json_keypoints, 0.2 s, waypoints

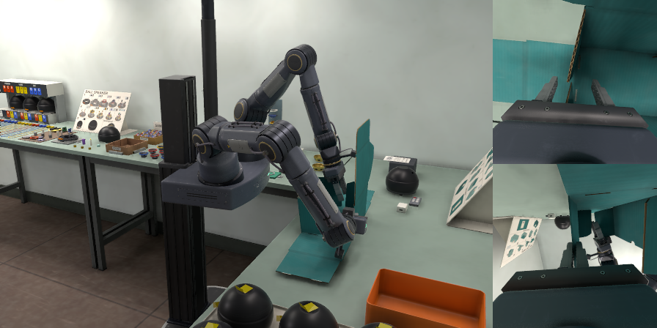R 521 -145 875, 11 98 -18, -99 11 -1, 6. L 461 108 848, 35 -3 -94, -10 -99 -1, 67. Base. Camera 600 -1501 1475, -30 91 -30, 95 31 -1
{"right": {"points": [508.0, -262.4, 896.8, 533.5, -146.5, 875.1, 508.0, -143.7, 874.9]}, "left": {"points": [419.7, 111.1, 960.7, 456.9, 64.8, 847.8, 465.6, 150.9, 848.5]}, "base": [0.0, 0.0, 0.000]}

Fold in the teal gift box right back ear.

{"right": {"points": [506.1, -260.8, 899.1, 533.2, -146.2, 874.2, 513.4, -143.3, 873.7]}, "left": {"points": [429.7, 108.0, 955.1, 469.6, 77.7, 842.8, 475.1, 131.1, 843.2]}, "base": [0.0, -0.1, 0.000]}
